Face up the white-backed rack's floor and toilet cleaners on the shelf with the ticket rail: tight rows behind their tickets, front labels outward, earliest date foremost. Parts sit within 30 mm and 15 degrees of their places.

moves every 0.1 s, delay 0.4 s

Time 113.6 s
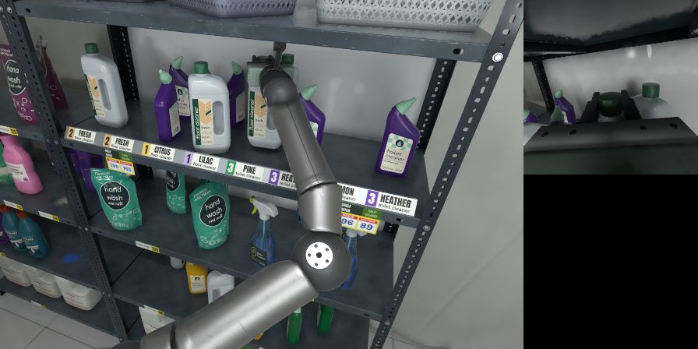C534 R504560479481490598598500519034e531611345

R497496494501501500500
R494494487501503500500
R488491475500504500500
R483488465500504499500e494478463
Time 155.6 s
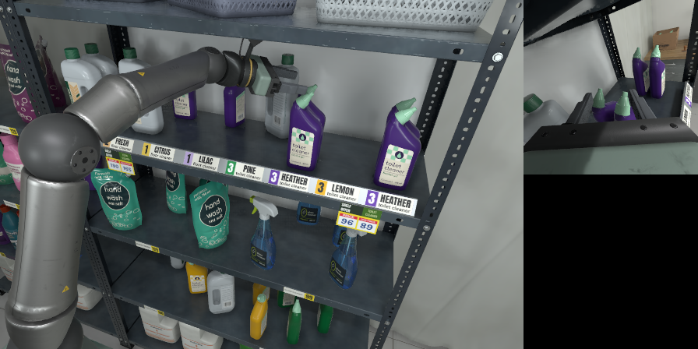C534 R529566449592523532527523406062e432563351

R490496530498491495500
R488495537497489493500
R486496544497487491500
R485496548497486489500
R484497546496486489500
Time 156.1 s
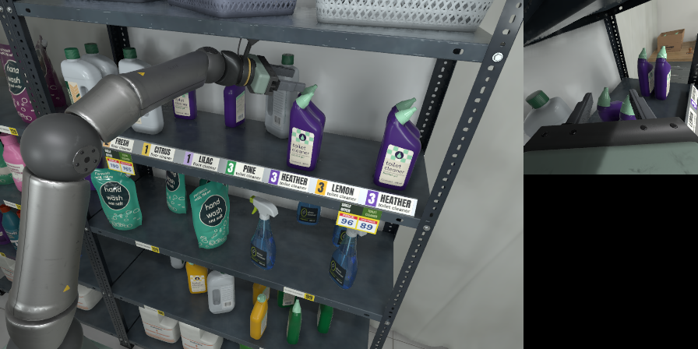C534 R527566454591521536531521407062e433564352

R485497542496488489500
R488497532498491491500
R492499522499493494500
R496499510
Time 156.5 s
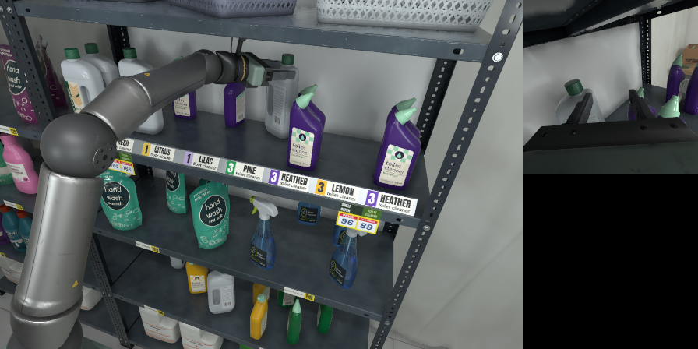C534 R520564472585511552551511415062e436566359

R498500503500499499500
hold
hold
hold
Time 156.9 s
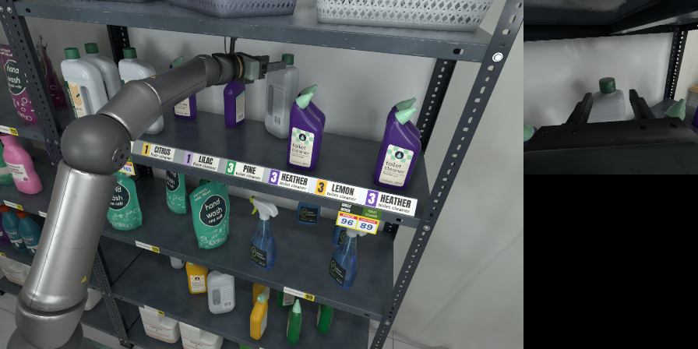C534 R514563487577502564564501423062e438569365

hold
R501500500
hold
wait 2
R508499506
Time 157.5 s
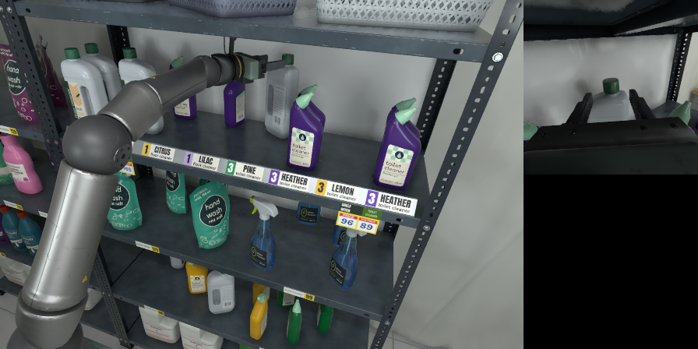C534 R514563488577502564564500423062e438570365

R516497513
R522498518
R523498518
R521501516500501500500
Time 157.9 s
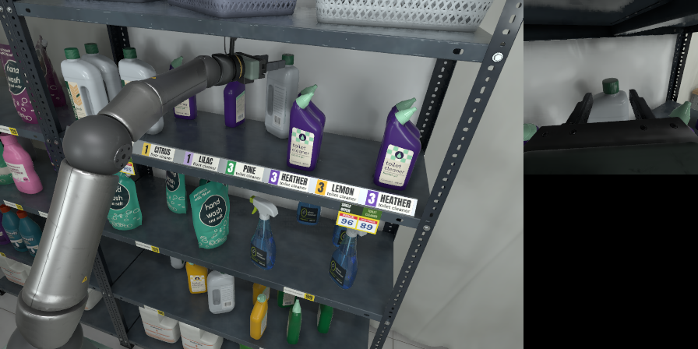C534 R514562488577502564564500423062e439570365

R517503513
R510502508
R505502503
R501501501
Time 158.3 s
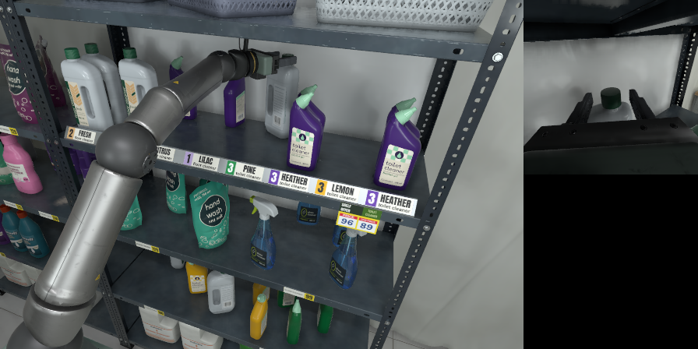C534 R524562496577502564564500423062e445577374

hold
hold
R500500500500500500460
R500500500500500500460
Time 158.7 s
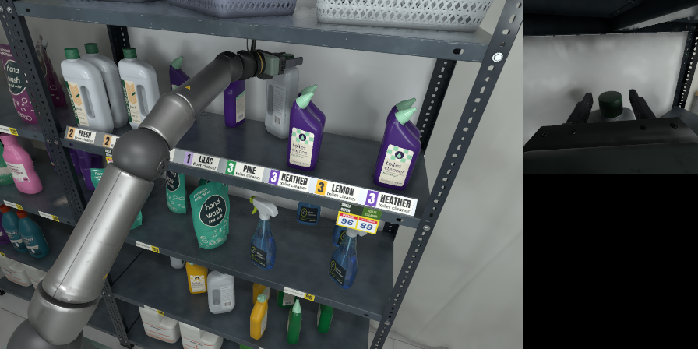C534 R528563499577502563563500423062e449582380

R500500500500500500460
R500500500500499500465
R500499500
R500494500500500500500
R500490500
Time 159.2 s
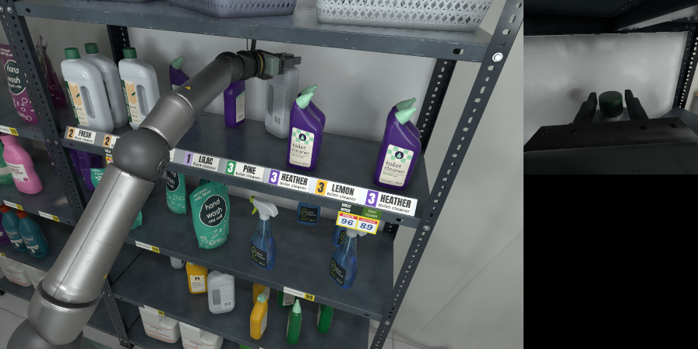C534 R528563499577502563563500423035e449582380

R499489499
hold
R499495499
hold
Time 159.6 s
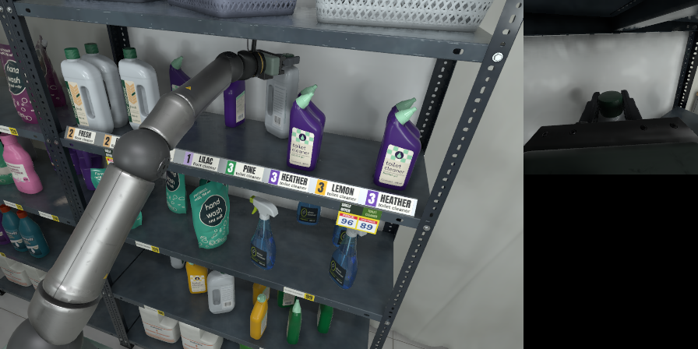C534 R528563499577502564564500423035e449583380

hold
hold
hold
R499497499
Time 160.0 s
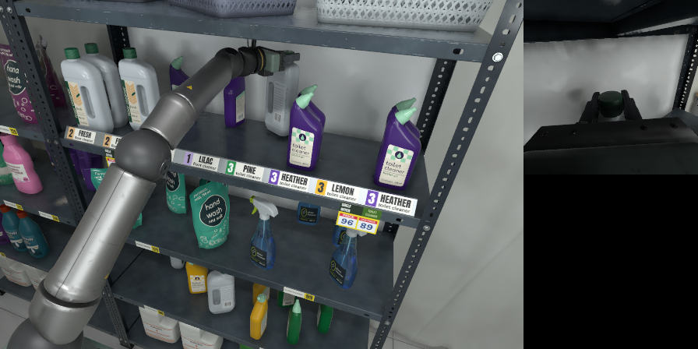C534 R528561499577502564564500423035e449583381

R498497498
hold
hold
R500498500
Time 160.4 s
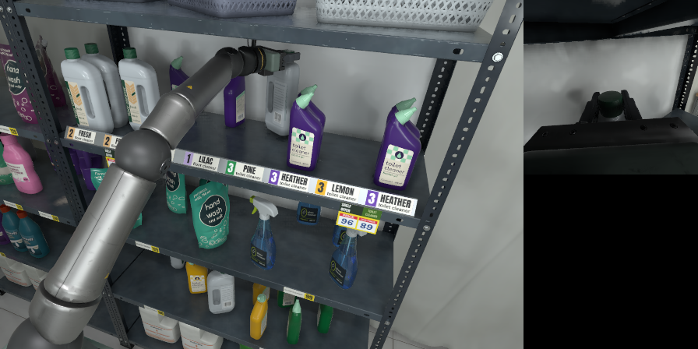C534 R528560499577502564564500423035e449583381

hold
hold
hold
R500497501500497500500
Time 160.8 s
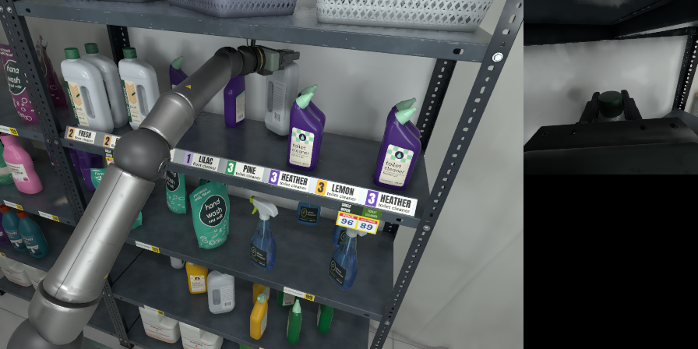C534 R527560499577502564564500423035e449583380

R500495504500494500500
R501492506500490500500
R501490508499486500500
R500489508500484500500
